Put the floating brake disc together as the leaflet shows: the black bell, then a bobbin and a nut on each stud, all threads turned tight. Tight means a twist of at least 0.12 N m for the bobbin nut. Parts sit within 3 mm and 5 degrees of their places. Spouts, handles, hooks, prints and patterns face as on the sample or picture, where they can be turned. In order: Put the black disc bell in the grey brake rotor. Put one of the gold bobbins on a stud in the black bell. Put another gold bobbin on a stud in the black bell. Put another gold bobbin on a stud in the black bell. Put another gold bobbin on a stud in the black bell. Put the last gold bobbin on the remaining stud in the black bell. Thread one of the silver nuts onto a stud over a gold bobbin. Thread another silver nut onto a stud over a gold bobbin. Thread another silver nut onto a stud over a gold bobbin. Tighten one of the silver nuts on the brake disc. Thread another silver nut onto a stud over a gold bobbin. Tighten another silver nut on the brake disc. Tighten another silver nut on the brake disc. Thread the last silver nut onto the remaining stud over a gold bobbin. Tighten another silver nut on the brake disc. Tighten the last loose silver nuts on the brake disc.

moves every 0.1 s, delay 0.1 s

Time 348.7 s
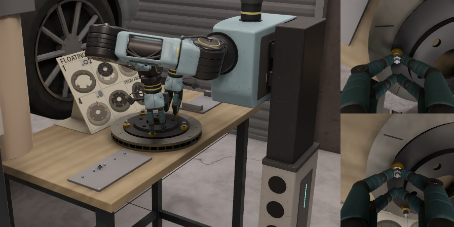C519 R506654694490599502475500403009t518488630i519513631m481507628r481494628e573595739 L494654647510599501493500600009t519512631i519486631m481494629r481506629e460567583

R501499494500462500500 L498499504500460500500
R501499492500447500500 L497499506500444500500e500498498
R503499491500438500500m500503501r500496501 L495500507501434500500i500500499e501498500
R505500491501434500500i500501500m500504501r500495501 L494500507501431500500i500501500e500498499
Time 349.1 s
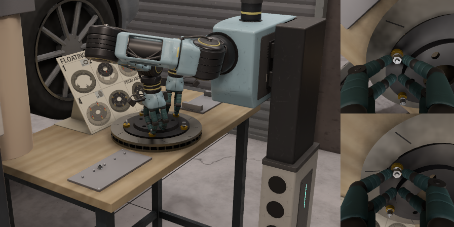C519 R506654692490599497524500403015t518484630i519516630m481510628r481492628e573593740 L493654649509599506444500583015t519515630i519484631m481491628r481509628e460567582

R507500492501433500500t500499501i500502501m500505502r500493502 L492500505500430500500t500501500i500500501m500495501r500504501
R508499493501433500500t500498501m500506502r500494502 L491499503500429500500i500499501m500494502r500506502
R509500494500434500500r500495502 L491499500500429500500t500502500m500494502r500506502e500500501
R510500496500434500500t500498500i500501500m500504501r500496501 L491499498500429500500t500501501i500499500m500495502r500505502
